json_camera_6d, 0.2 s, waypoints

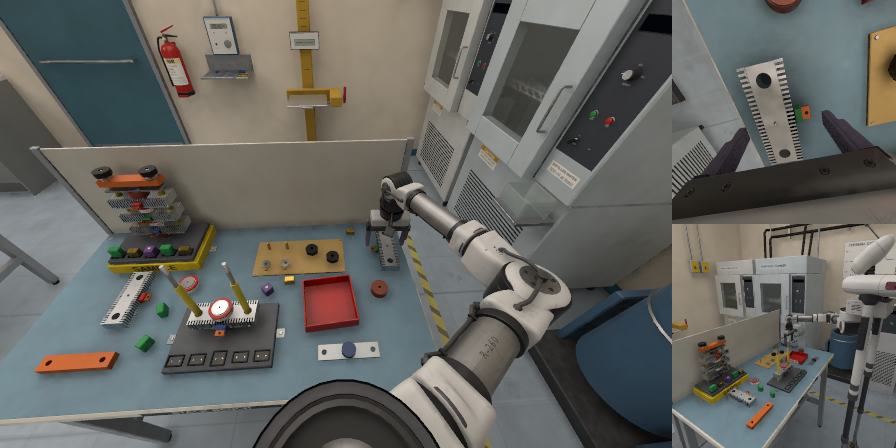R 159 57 803, -1 70 71, -100 1 -2, 101. Base. Camera 645, 0 -72 -69
{"arm": {"position": [0.159, 0.057, 0.803], "rotation": [0.018, 0.710, -0.704, -1.000, 0.008, -0.016], "gripper": 0.101}, "base": [0.000, 0.000, 0.000]}

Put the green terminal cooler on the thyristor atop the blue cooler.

{"arm": {"position": [0.158, 0.082, 0.825], "rotation": [0.017, 0.703, -0.711, -1.000, 0.014, -0.010], "gripper": 0.101}, "base": [0.000, 0.000, 0.000]}
